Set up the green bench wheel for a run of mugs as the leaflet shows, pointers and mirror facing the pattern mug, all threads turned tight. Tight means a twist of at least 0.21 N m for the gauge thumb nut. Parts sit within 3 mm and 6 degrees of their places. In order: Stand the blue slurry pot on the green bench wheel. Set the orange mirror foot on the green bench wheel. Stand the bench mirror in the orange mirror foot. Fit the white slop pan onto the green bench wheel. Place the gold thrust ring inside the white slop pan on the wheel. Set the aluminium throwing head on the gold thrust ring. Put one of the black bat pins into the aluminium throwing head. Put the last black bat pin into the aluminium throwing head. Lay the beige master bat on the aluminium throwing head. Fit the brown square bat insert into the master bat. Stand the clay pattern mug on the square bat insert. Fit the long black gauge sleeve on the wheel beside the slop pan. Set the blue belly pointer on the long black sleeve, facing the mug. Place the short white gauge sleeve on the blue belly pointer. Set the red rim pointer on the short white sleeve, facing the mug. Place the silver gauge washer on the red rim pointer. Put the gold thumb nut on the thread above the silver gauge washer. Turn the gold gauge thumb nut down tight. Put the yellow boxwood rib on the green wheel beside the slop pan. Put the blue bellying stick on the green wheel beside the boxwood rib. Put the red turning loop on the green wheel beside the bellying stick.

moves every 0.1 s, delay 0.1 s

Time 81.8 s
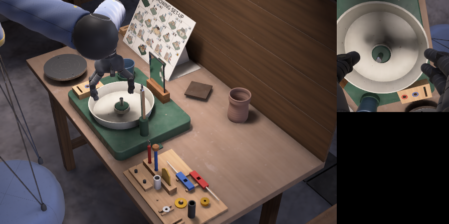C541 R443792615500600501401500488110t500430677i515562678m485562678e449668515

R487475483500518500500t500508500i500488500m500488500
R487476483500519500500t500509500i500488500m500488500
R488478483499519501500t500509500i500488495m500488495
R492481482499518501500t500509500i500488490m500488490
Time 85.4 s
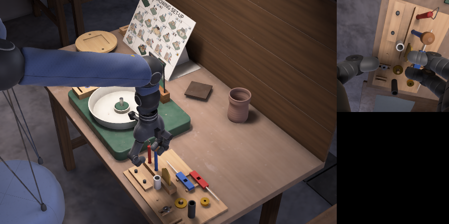C541 R487797525500600501578499562043t500466658i515532660m485532660e402662476

R517520490500519499500
R517521490499518499500
R517520489499518499500
R517521490500519499500
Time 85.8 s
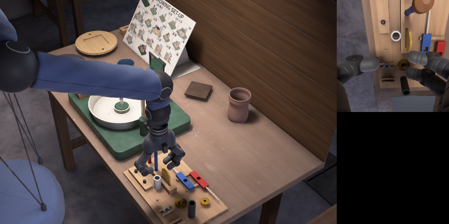C541 R494806521500600501591499541043t500466658i515532660m485532660e409665480

R517521490500519499500
R517521490500518499500
R517520489500518500500
R517520489500519500500
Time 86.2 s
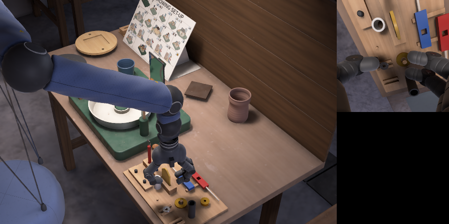C541 R502816516500600501599500514043t500466658i515532660m485532660e416669484

R517521490499519499500
R515519491499517499500
R513515493500514499500
R508509495500509499500
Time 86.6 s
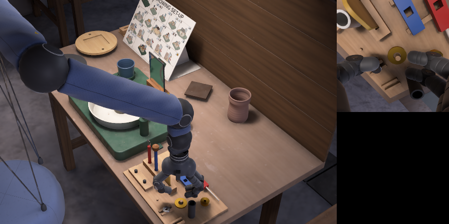C541 R510825512500600501599500487043t500466658i515532660m485532660e423673489

R502503498
hold
hold
hold
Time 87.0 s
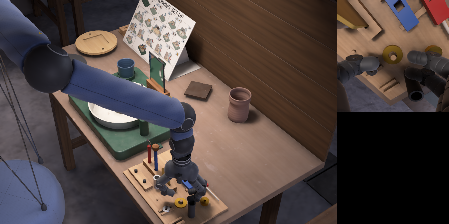C541 R511826511501600501599499485043t500466658i515532660m485532660e424674490

hold
hold
R498498500500501500500
hold
hold
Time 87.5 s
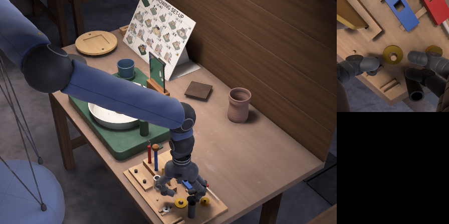C541 R511826511501600501599499485043t500466658i515532660m485532660e424674490

R499498500
hold
R499500500
R499508499499498500500
R498517499499497500500
R498520500
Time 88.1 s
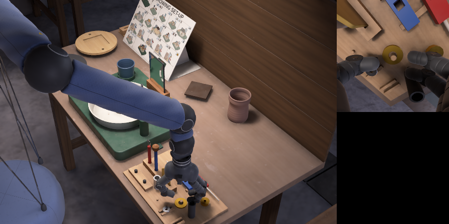C541 R511829511501600500599499486043t500466658i515532660m485532660e426676492

R499517500500499500500e512509511
R499508500e510504509
hold
R498498500
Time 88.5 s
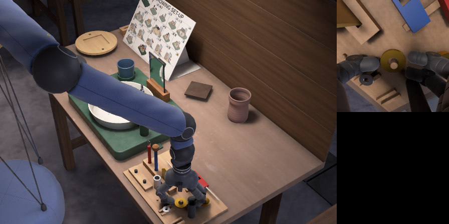C541 R511835511500600500599500488043t500466658i515532660m485532660e428677494

Rt500505500i500496500m500496500
Rt500506500i500495500
Rm500495500
Rt500499500i500495500m500496500
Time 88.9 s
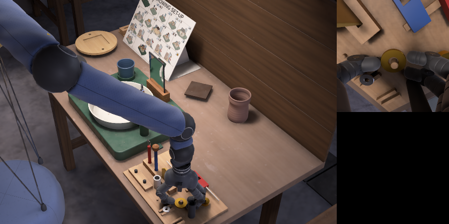C541 R511835510500600500599500488035t500471658i515528660m485528660e428677494

Ri500499500m500496500
Rt500498500m500501500
Rt500502499i500499499m500500499
Rt500503499m500500499
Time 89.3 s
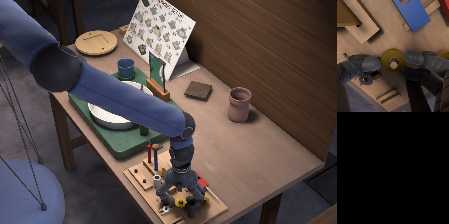C541 R511835510500600500599500488034t500470658i515527660m485527659e428677494

Rt500504499i500497499m500497499
Rm500498500
hold
Rm500498500
hold
R499498501
R499493501
R499488500
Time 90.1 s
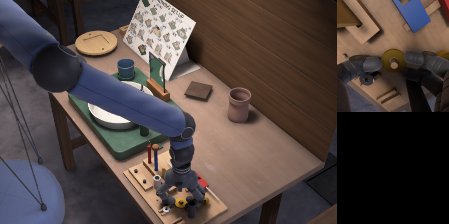C541 R511835511500600500599500488033t500471658i515527660m485526660e428676493

R498485500
R497484501t500504499i500496499m500497499
R488479504500498500500m500496499
R476474507500496500500t500505499i500495499
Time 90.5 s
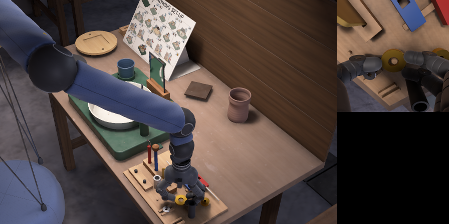C541 R510829511501600500599499488033t500471658i515526660m485526660e424673490

R466468510500495500500t500505498
R461464511500494500500t500506498m500496499
R459462512500493500500
R459462512501493500500
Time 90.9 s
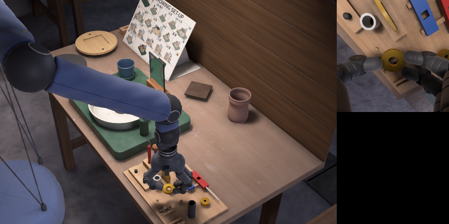C541 R493813516502600499600498498032t500471659i515526660m485526660e409665480

R459463513501494501500e468489483
R460463513501494501500e468491485
R460462512500494501500e468489486
R458462512500494501500e469488488
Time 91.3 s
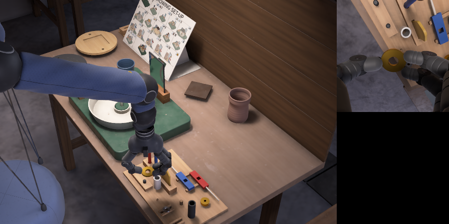C541 R478800520502600500600498506032t500471659i515526661m485526660e393659472

R458463514501493501500e470489490
R459466517501493502500e471491490
R461471525501493502500
R464478535500493501500
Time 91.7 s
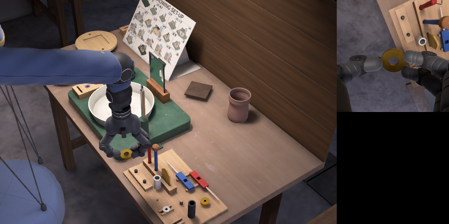C541 R459783528502600500598498517032t500471659i515526661m485526660e380655467

R467489543500493501500
R472495548501493501500e513505504
R474499550501494501500e521510507
R474499551500494501500e526511508
